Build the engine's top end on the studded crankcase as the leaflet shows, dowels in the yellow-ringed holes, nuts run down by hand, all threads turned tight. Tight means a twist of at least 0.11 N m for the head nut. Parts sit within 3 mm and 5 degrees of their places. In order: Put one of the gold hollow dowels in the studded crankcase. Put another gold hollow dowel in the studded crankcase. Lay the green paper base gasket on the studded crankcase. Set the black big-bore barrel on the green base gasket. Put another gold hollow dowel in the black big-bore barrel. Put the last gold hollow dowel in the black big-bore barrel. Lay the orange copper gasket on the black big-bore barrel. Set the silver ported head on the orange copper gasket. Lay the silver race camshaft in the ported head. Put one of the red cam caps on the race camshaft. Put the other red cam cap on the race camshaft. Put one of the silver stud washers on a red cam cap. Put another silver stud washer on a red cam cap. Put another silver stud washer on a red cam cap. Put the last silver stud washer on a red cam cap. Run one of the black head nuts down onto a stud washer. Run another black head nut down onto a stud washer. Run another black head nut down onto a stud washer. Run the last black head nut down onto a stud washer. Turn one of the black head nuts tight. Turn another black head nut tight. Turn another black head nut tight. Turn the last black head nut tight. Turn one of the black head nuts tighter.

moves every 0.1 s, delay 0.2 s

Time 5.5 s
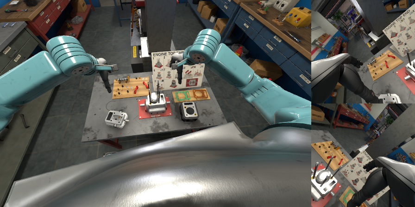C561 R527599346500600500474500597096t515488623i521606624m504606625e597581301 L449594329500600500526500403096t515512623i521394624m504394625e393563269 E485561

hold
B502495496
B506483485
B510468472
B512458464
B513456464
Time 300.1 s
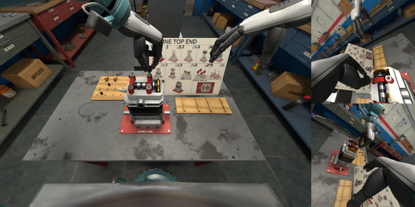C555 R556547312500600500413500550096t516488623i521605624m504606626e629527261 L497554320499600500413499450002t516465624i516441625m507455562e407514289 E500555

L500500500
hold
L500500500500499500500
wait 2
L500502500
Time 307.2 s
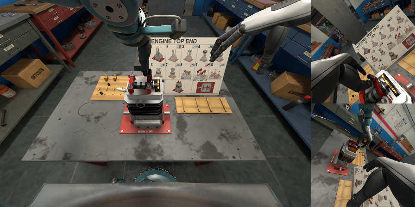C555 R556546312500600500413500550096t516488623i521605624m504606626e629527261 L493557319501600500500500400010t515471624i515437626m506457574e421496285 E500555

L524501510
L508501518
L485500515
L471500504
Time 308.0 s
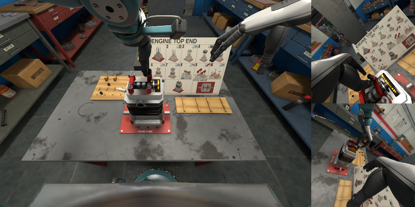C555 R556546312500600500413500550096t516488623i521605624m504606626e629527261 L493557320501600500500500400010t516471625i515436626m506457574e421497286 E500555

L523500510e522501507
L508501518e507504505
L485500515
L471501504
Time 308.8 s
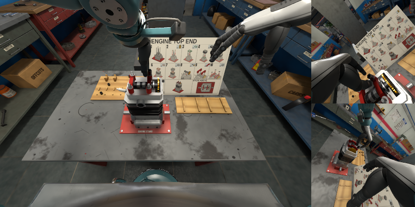C555 R556547312500600500413500550096t516488623i521605624m504606626e629527261 L493558320500600500500500400010t516471625i515436626m506457574e421497285 E500555

L524500510e523498505
L508501519e508503504
L485500515
L471500504
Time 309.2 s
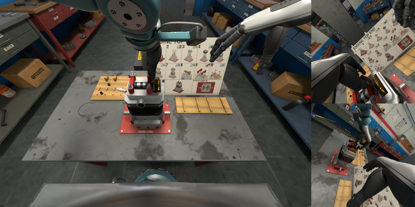C555 R556547312500600500413500550096t516488623i521605624m504606626e629527261 L501558318500600500500500400009t515470625i515435626m506457574e428495286 E500555

L477500490
L492500482t496495499
L515500485
L529500495t500499500
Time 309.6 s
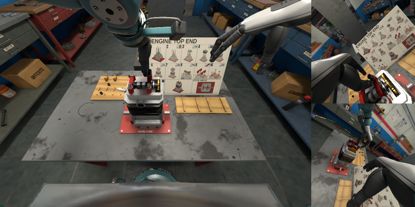C555 R556546312500600500413500550096t516488623i521605624m504606626e629527261 L493558320501600500500500400010t516472625i515436626m506457574e421497285 E500555

L524500510e523499506
L508501518t500501500e508501503
L485500515e486504499
L471500505
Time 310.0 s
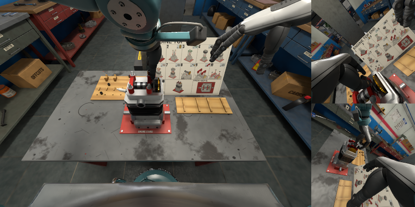C555 R556547312500600500413500550096t516488623i521605624m504606626e629527261 L501558320500600500500500400008t515470625i515436626m506457574e428496287 E500555

L477500490
L489500481t496495499
L499500485
L501500494t500499500
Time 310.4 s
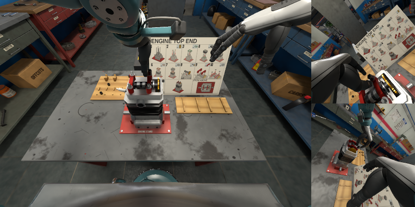C555 R556546312500600500413500550096t516488623i521605624m504606626e629527261 L493558319501600500500500400010t515472625i515436626m506457574e420496284 E500555

hold
hold
L516500500
L530500502
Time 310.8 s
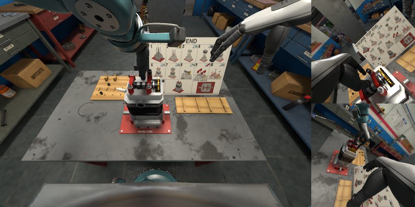C555 R556546312500600500413500550096t516488623i521605624m504606626e629527261 L493558316500600500500500400009t515470625i515436626m506457574e420496284 E500555

L525500511
L509500518e507502504
L485500515
L470500504
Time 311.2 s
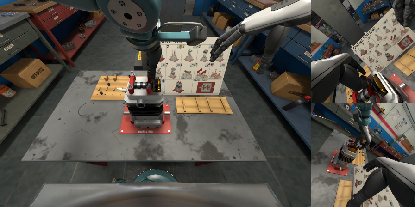C555 R556546312500600500413500550096t516488623i521605624m504606626e629527261 L501558320500600500500500400009t515470625i515436626m506457574e428496287 E500555

L477501490
L492500482t496495499
L515500484t499498500
L529500495e529494504
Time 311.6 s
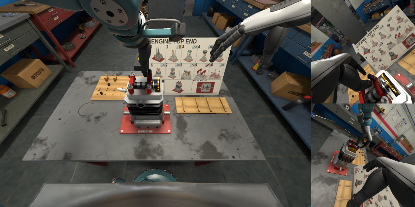C555 R556547312500600500413500550096t516488623i521605624m504606626e629527261 L493558320500600500500500400010t516472625i515436626m506457574e421497286 E500555

L524500511
L508500519i501507498
L485500515i500502499
L471501504
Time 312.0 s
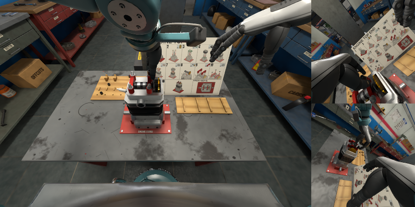C555 R556547312500600500413500550096t516488623i521605624m504606626e629527261 L501558318500600500500500400009t515470625i515435626m506457574e428495286 E500555

L477500490i500499500
L492500482t495496498
L515500485t499499499e515492499
L529500495e529493504
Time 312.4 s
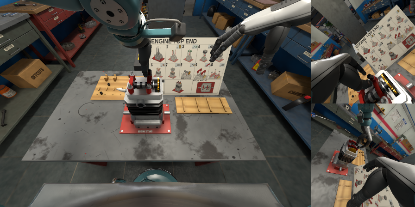C555 R556546312500600500413500550096t516488623i521605624m504606626e629527261 L493558319501600500500500400009t515471625i515437625m506457574e421497285 E500555

L523500510e522500506
L507501519i501507499e507505505
L485500515i500502500
L472500504
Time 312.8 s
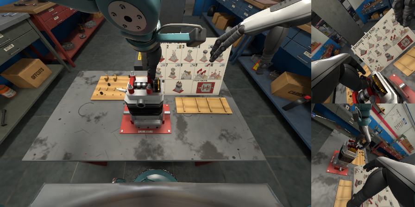C555 R556547312500600500413500550096t516488623i521605624m504606626e629527261 L500558318500600500500500400010t515470624i515434625m506457574e428495287 E500555

L477500490
L492500482t496495499
L515500485t499498500
L529500495
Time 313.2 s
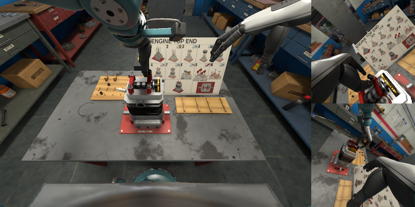C555 R556546312500600500413500550096t516488623i521605624m504606626e629527261 L493558319501600500500500400010t515471624i515436625m506457574e421496285 E500555

L523500510e523499506
L508501518i501507499
L485500515i500502500
L471501505
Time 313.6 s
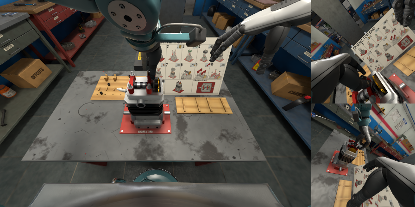C555 R556547312500600500413500550096t516488623i521605624m504606626e629527261 L500558318500600500500500400009t515470625i515435626m506457574e428495287 E500555

L477500490
L492500481
L515500484e515493499
L529500496e529494504
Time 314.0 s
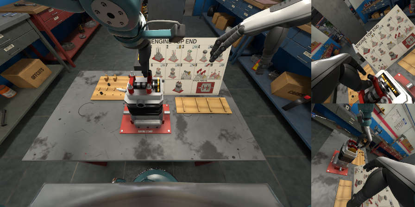C555 R556547312500600500413500550096t516488623i521605624m504606626e629527261 L493558319501600500500500400009t515471625i515436626m506457574e421497285 E500555

L524500511e523500506
L508500518
L485500515
L471500505
